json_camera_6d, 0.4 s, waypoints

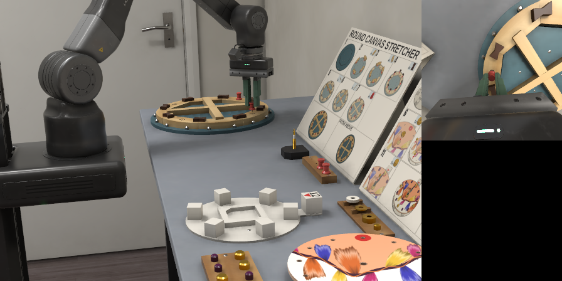R 114 -106 1926, 4 96 27, -89 -9 45, 14. Base. Camera 488, -5 -96 -27
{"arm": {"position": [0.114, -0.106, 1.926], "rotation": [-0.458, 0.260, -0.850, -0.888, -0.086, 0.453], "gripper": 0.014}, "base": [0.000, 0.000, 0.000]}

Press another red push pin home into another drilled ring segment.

{"arm": {"position": [0.115, -0.099, 1.928], "rotation": [-0.459, 0.260, -0.850, -0.888, -0.086, 0.453], "gripper": 0.000}, "base": [0.000, 0.000, 0.000]}
